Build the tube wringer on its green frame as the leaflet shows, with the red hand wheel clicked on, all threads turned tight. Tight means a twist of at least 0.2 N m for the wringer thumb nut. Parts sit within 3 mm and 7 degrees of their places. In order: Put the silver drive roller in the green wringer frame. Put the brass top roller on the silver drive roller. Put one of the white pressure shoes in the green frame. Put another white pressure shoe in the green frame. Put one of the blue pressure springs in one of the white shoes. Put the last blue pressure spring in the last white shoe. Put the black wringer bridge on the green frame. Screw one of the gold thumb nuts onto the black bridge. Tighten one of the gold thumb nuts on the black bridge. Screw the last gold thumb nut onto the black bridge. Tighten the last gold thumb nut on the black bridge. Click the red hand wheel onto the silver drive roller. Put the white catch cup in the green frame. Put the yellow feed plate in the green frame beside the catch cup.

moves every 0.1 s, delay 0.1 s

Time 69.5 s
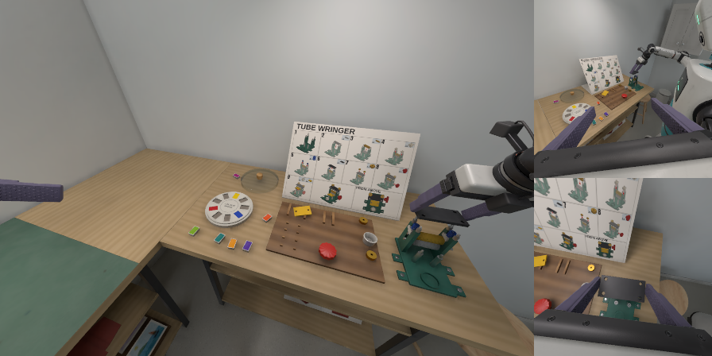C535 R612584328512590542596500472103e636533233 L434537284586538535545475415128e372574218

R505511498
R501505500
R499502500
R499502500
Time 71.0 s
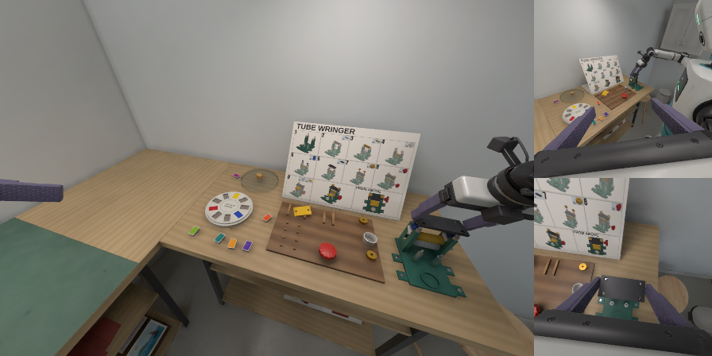C535 R613590328513590542595500470103e636535232 L434537284586538535545475415128e372574218

R500509500
R500506500
hold
hold
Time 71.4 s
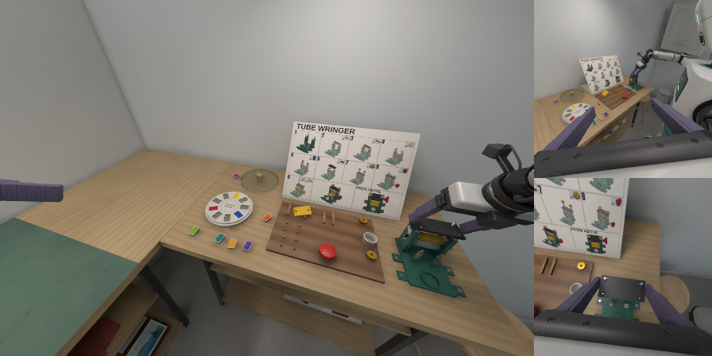C535 R613593328513590541595500470103e637535232 L434537284586538535545475415128e372574218

R499500500500500500510
hold
R500500500
hold
hold
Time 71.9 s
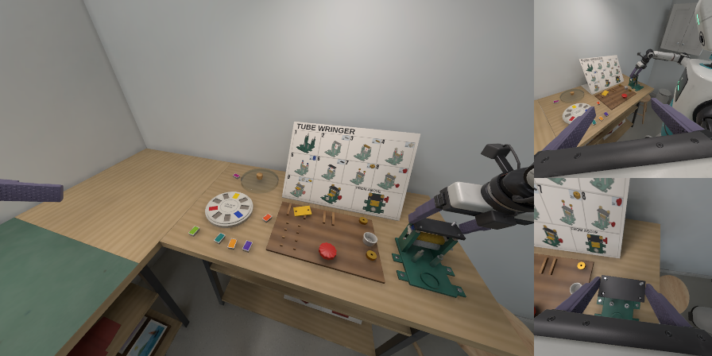C535 R613593328514590541595500470113e636535232 L434537284586538535545475415128e372574218

hold
R500495500
R500486500e499494501
R496481499499496500500e499492501
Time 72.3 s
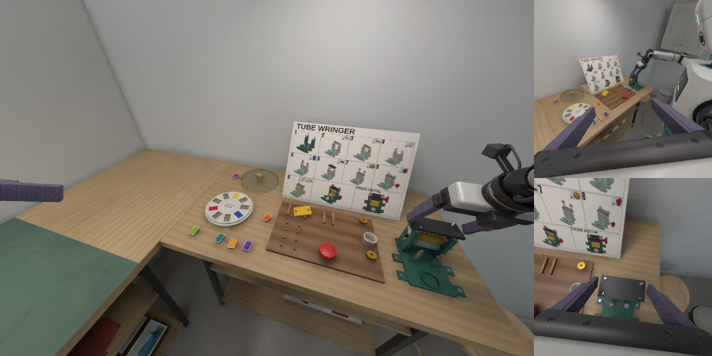C535 R613591328513590542595500470113e636534232 L434537284586538535545475415128e372574218

R488483498497489501500
R482488498495484501500
R479493497494482501500
R478496496495482501500
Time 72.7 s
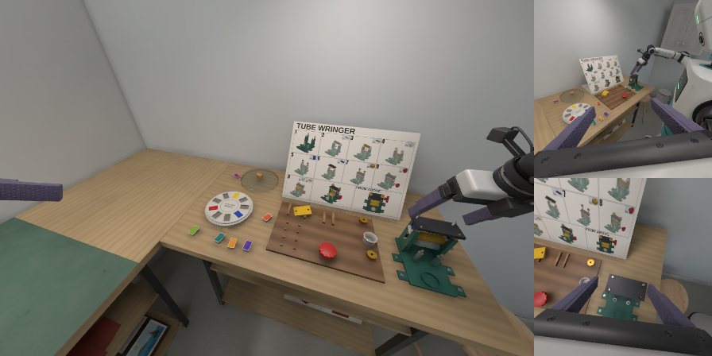C535 R608584327505592538599500487113e636532234 L434537284586538535545475415128e372573218

R477498496495482500500
R477500496495482500460
R478502496495482500460
R479504496495482499460
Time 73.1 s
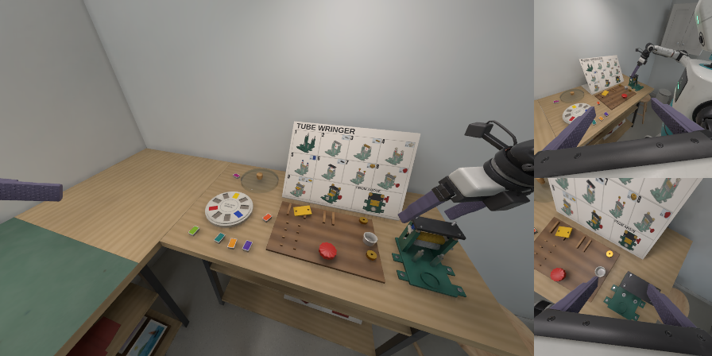C535 R598584325495595531599500515113e635531238 L434537284586538535545475415128e372573218

R479505496495482499500
R479506496495482498460
R480507496495482498465
R481509496495482498500e493496516
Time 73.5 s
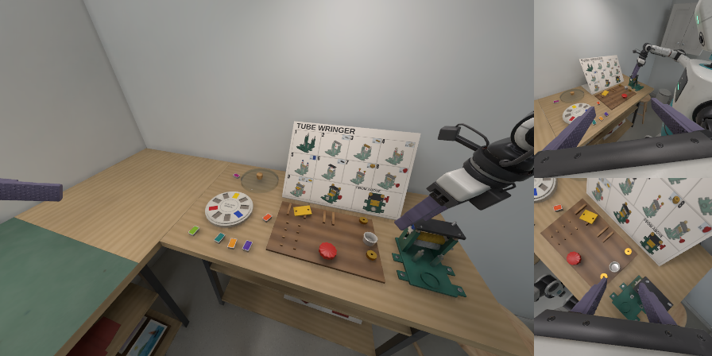C535 R588586323491597522591499541063e632530245 L434537284586538535545475415128e372573218

R482511496495482498500e493496515
R483512496496482497500
R485514496496482497500
R487515497496482497500
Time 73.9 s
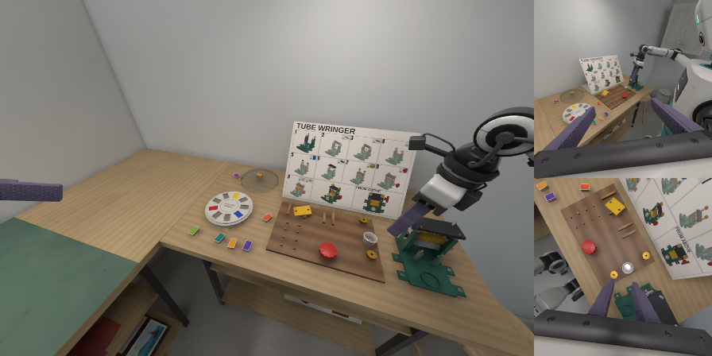C535 R581591322490599512576500565040e629529252 L434537284586538535545475415128e372573218

R489517497497482496500
R491518497497482496500
R492519497497482496500
R495520498497482496500
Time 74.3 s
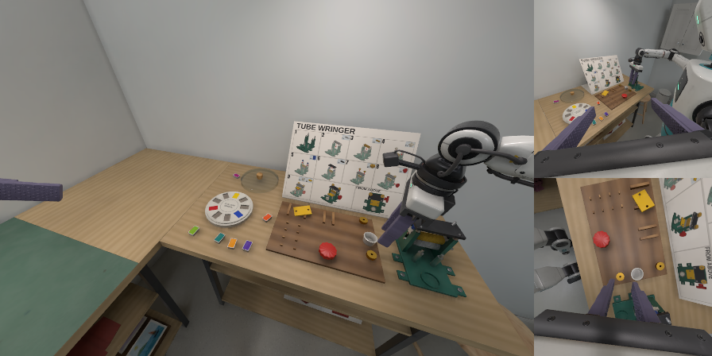C535 R576599320493600505555500583040e626531258 L434537284586538535545475415128e372573218

R497520499498482496500
R498519499499485496500
R499518500499489497500
R500514500499493498500
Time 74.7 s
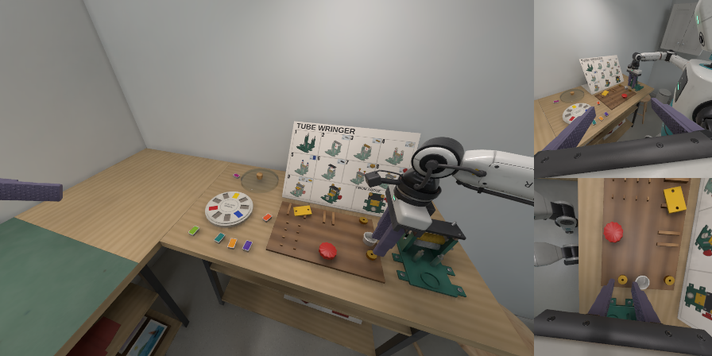C535 R575607320499600500533500594040e623533262 L434537284586538535545475415128e372573218

R500506500
hold
hold
hold
